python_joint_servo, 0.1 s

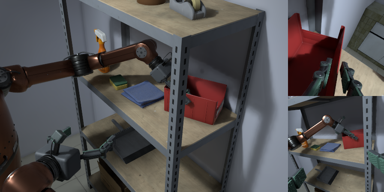R joints 48 45 -8 107 -76 63 -31, 537 -43 1264, 25 94 -22, 97 -23 9, 138. L joints 59 62 -23 67 -102 64 -14, 813 383 1136, 72 -26 -65, -34 -94 0, 24. Torso joints 393. Camera 785 -682 1842, -12 82 -55, 99 14 0
right.servo_j([0.838, 0.794, -0.147, 1.873, -1.333, 1.102, -0.538])
right.gripper.move(0.138)
left.servo_j([1.034, 1.083, -0.402, 1.164, -1.775, 1.117, -0.236])
left.gripper.move(0.024)
torso.move(0.393)

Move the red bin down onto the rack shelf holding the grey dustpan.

left.servo_j([1.028, 1.081, -0.402, 1.165, -1.777, 1.110, -0.237])
